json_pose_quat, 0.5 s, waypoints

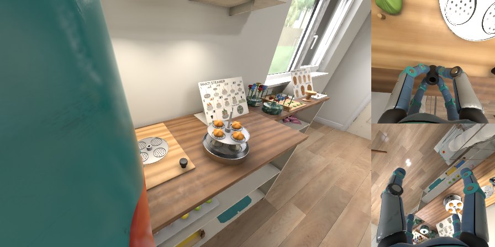R 411 -74 551, 0 0 -100, 0 100 0, 126, tips 0 -73 123, 72 0 123, 0 72 123, -72 0 123. L 98 424 85, 0 0 -100, 65 76 0, 19, tips 0 16 124, 18 0 124, 0 -17 124, -15 0 123. Base. Head 60 32. Camera 120 77 471, 42 74 -53, 87 -50 0
{"right": {"position": [0.411, -0.074, 0.551], "rotation": [0.001, 0.000, -1.000, 0.000], "gripper": 0.126, "thumb": [0.000, -0.073, 0.123], "index": [0.072, 0.000, 0.123], "middle": [0.000, 0.072, 0.123], "ring": [-0.072, 0.000, 0.123]}, "left": {"position": [0.098, 0.424, 0.085], "rotation": [0.001, -0.349, -0.937, -0.001], "gripper": 0.019, "thumb": [0.000, 0.016, 0.124], "index": [0.018, 0.000, 0.124], "middle": [0.000, -0.017, 0.124], "ring": [-0.015, 0.000, 0.123]}, "base": [0.000, 0.000, 0.000], "head": [1.048, 0.557]}

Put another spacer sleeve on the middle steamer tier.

{"right": {"position": [0.412, -0.073, 0.550], "rotation": [0.002, 0.000, -1.000, 0.000]}, "left": {"position": [0.276, 0.453, 0.181], "rotation": [0.002, -0.412, -0.911, -0.001], "gripper": 0.004, "thumb": [0.000, 0.010, 0.120], "index": [0.007, 0.000, 0.119], "middle": [0.001, -0.006, 0.119], "ring": [-0.008, 0.000, 0.120]}, "head": [1.046, 0.558]}
